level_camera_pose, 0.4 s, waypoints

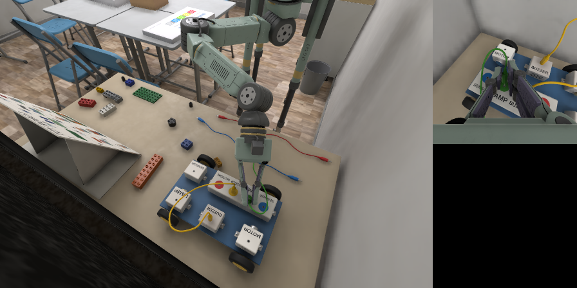R 83 475 201, -5 63 -77, -100 0 7, 11. Camera 1357, 0 79 61, 100 0 0
R521619300495563423400500507011

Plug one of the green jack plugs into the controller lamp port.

R521618304495570428400500507009
